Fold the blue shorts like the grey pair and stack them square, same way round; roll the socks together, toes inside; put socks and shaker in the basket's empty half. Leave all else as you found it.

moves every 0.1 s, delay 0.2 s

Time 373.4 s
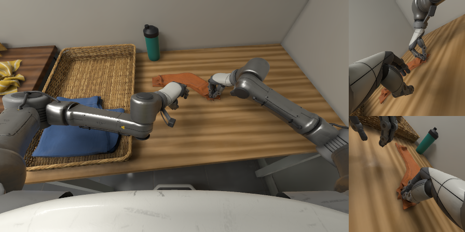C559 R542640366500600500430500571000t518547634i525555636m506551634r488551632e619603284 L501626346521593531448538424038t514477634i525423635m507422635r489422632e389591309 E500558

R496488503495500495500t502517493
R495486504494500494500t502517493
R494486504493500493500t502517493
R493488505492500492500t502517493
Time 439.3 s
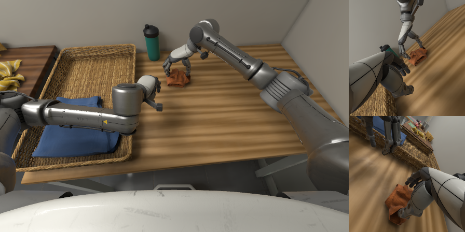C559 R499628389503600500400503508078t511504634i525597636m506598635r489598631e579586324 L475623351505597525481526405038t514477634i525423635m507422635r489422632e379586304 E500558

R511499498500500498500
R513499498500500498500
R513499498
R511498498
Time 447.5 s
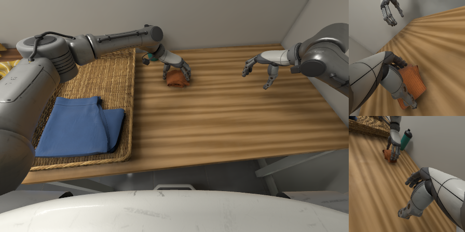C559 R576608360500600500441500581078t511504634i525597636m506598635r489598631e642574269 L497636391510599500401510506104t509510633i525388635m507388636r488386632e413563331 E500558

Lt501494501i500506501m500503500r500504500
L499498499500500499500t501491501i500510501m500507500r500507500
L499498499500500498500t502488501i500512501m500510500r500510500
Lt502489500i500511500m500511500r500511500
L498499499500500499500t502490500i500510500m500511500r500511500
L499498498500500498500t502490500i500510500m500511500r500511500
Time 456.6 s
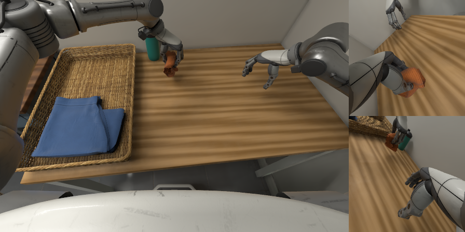C559 R576608360500600500441500581078t511504634i525597636m506598635r489598631e642574269 L491614391493600500400493504018t515469635i525434636m507435635r489439631e410544332 E500558

L479488499500499504500e494490499
L478488499500499504500e492491497
L475488500500500504500e492491497
L473489500500500505500e492492497
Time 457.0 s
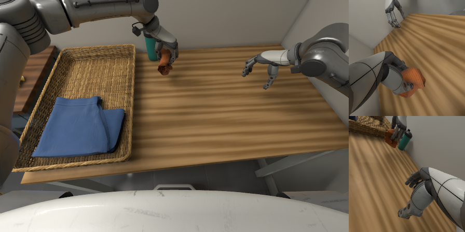C559 R576608360500600500441500581078t511504634i525597636m506598635r489598631e642574269 L483610391488599500401488503018t515469635i525434636m507435635r489439631e406539331 E500558

L472490500500499505500e492491497
L470493500500499506500e492492496
L468495500500500506500e491496496
L467497500500500506500e491496496
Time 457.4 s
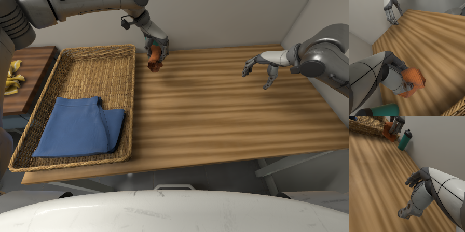C559 R576608360500600500441500581078t511504634i525597636m506598635r489598631e642574269 L471606392481598500402481502018t515469635i525434636m507435635r489439631e401535329 E500558

L466498501500499506500e491495495
L464498501500498507500e491496495
L463498501500499507500e491497495
L462498501500499507500e492497496
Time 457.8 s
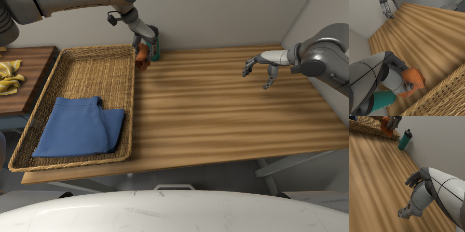C559 R576608360500600500441500581078t511504634i525597636m506598635r489598631e642574269 L457605392473596500404473501018t515469635i525434636m507435635r489439631e396532326 E500558

L462498501500499507500e493496496
L461498500500499508500
L461499501500499508500
L460500501500499508500
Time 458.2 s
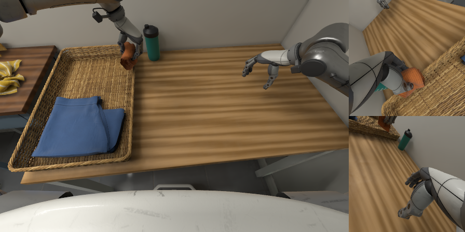C559 R577608360500600500441500581078t511504634i525597636m506598635r489598631e642574269 L441604393463593499407463500018t515469635i525434636m507435635r489439631e391530323 E500558

L460500501500498507500
L461499500500498508500e494497495
L461500500500499508500e496497497
L461501501500499508500e497499498
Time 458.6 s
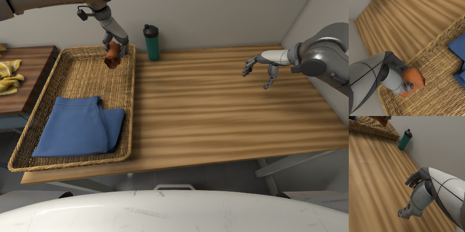C559 R577608360500600500441500581078t511504634i525597636m506598635r489598631e642574269 L424604394453588498412453498018t515469635i525434636m507435635r489439631e387529320 E500558

L461503501500499508500
L462506501500499508500
L462507501500498508500
L463508500500498507500
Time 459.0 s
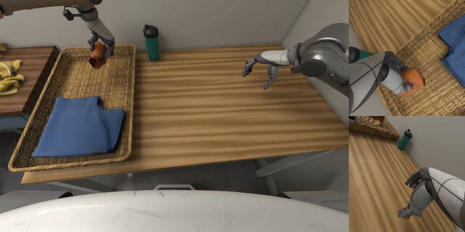C559 R577608360500600500441500581078t511504634i525597636m506598635r489598631e642574269 L407606394444583497418444497018t515469635i525434636m507435635r489439631e384529319 E500558

L465509500500499507500
L467511500500499507500e501507501
L470511500500499507500e503507503
L473511500500499507500e504508504
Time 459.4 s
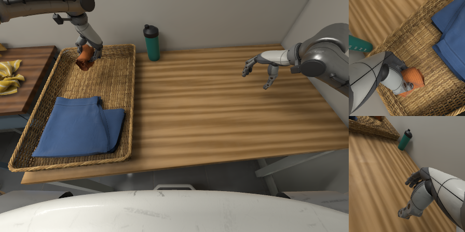C559 R577608360500600500441500581078t511504634i525597636m506598635r489598631e642574269 L391609395436576495424435495018t515469635i525434636m507435635r489439631e382532318 E500558

L475511500500499507500
L478513499500499506500
L480516499500499505500
L483518499500499505500
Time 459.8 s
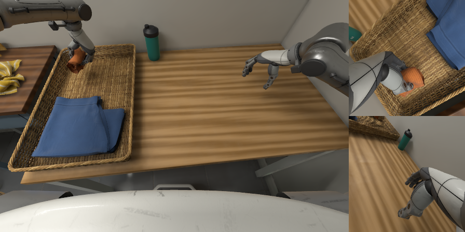C559 R577608360500600500441500581078t511504634i525597636m506598635r489598631e642574269 L380614395429570494430428494018t515469635i525435636m507435635r489439631e383535318 E500558

L485517499500500505500
L487517499500500504500
L489514499500500503500
L493509499500500502500
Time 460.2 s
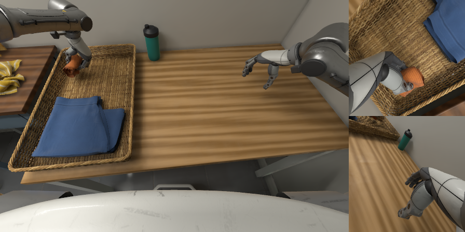C559 R577608360500600500441500581078t511504634i525597636m506598635r489598631e642574269 L372622395424565492436424494018t515469635i525435636m507435635r489439631e384540319 E500558

hold
hold
hold
hold
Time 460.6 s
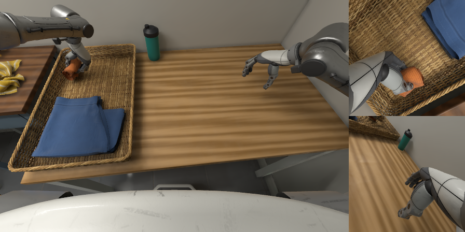C559 R577608360500600500441500581078t511504634i525597636m506598635r489598631e642574269 L370625395423563492437422494018t515469635i525435636m507435635r489439631e384542320 E500558

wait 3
L500501498
L501504498
L501506499500500501500
L501506499
L502506499
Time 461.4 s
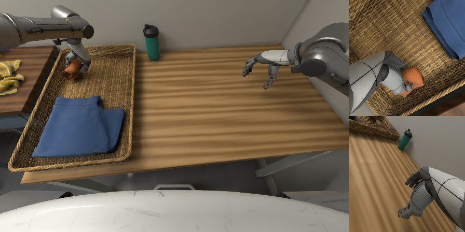C559 R577608360500600500441500581078t511504634i525597636m506598635r489598631e642574269 L370626395423563492437422494018t515469635i525435636m507435635r489439631e385543320 E500558

L503506499501500501500
L505506499
L506505499
L507504499
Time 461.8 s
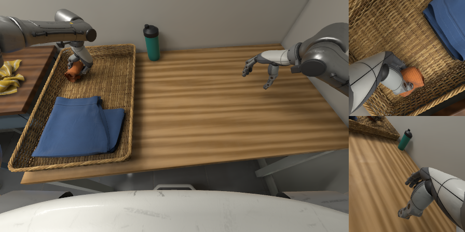C559 R577608360500600500441500581078t511504634i525597636m506598635r489598631e642574269 L371629395422562492439421494018t515469635i525435636m507435635r489439631e385545321 E500558

L508503499
L509502499
L508501499500500499500e508502506
L507501499e508500505
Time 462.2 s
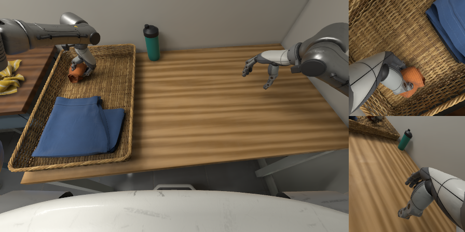C559 R577608360500600500441500581078t511504634i525597636m506598635r489598631e642574269 L374631396422562493439421494018t515469635i525435636m507435635r489439631e387546321 E500558

L507501500
L506501499500500499500
L505500499
hold
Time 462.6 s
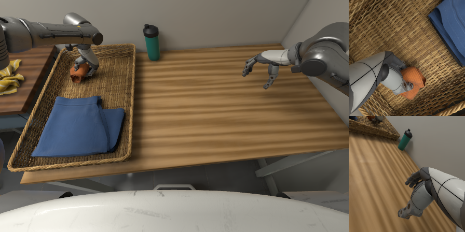C559 R577607360500600500441500581078t511504634i525597636m506598635r489598631e642574269 L377632396422562493438422494018t515469635i525435636m507435635r489439631e388545322 E500558

hold
hold
L500499499500499496500t500497500i500501500m500500501
L501499499501499492500t499504500i500493500m500492501r500491502
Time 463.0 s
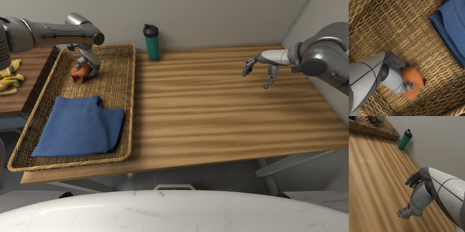C559 R577607360500600500441500581078t511504634i525597636m506598635r489598631e642574269 L378632396423563492437422494018t515469635i525435636m507435635r489439631e388545322 E500558

L501498499501500491500t497516500i500480501m500479501r500481502
L501498498501500491500t496522499i500474500m499475500r500469500
L501498498501500490500t497520498i500478499m499482499
L501498499501500490500t498511499m500487499
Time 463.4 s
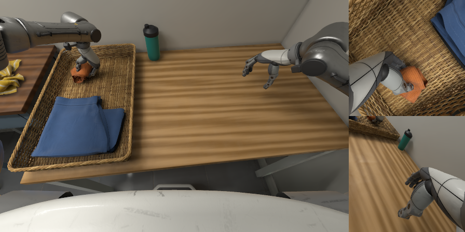C559 R577607360500600500441500581078t511504634i525597636m506598635r489598631e642574269 L379632396429570493430429493040t514478635i525422637m507421636r489426633e386545321 E500558

L502499499501500491500i500491499m500491499r500494499
L503500499501500491500i500493500m500495500
L503500498501500491500i500494500m500497500
L504499498501500491500i500494500r500499500
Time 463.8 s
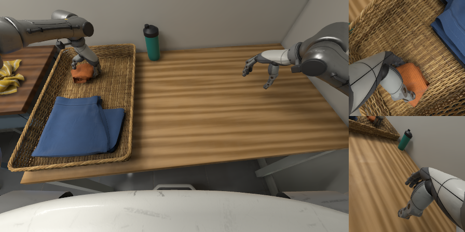C559 R577607360500600500441500581078t511504634i525597636m506598635r489598631e642574270 L380632396440580494421439492070t511493634i525408635m506406635r489406632e383546319 E500558

L504499498500500491500
L504499498500500490500i500496499m500501500
L504499499501500490500
L503498499502499491500i500502500
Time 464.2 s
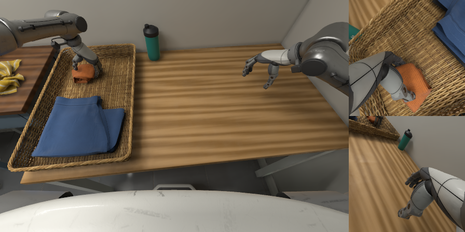C559 R577607360500600500441500581078t511504634i525597636m506598635r489598631e642574270 L383632396451587495413451491074t511493634i525403635m506404635r489405631e381547317 E500558

L504497498501499491500i500503501
L505496498501499491500i500503501
L505496499501500491500i500502500
L505495499501500491500e503502502
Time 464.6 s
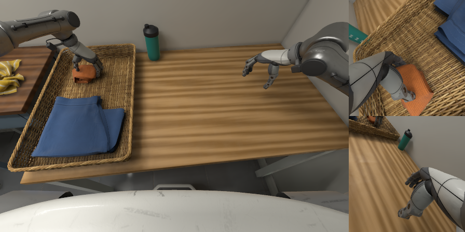C559 R577607360500600500441500581078t511504634i525597636m506598635r489598631e642574270 L385632396463593496408463490073t511493634i525404635m506405635r489405631e379548316 E500558

L505494498501499490500
L505494498501499491500
L503497498
L501498499500500498500
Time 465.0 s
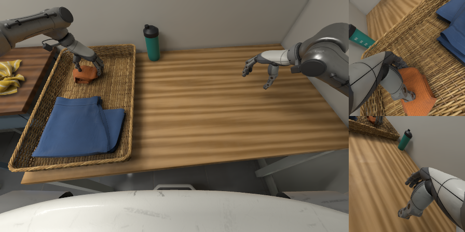C559 R577608360500600500441500581078t511504634i525597636m506598635r489598631e642574269 L387631396476597497404476488072t511493634i525405635m506405635r489405631e378550315 E500558

hold
hold
hold
hold
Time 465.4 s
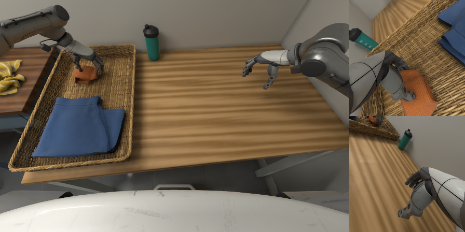C559 R577608360500600500441500581078t511504634i525597636m506598635r489598631e642574269 L388630396480598497403480489072t511493634i525405635m506405635r489405631e378550315 E500558

hold
L501499498
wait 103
L499497499501500499500t500502500i500498500m500498500r500498500
L497494499502500498500t499505500i500494500m500495500r500494500
L495492499503500497500t499509500i500491500m500491500r500491500
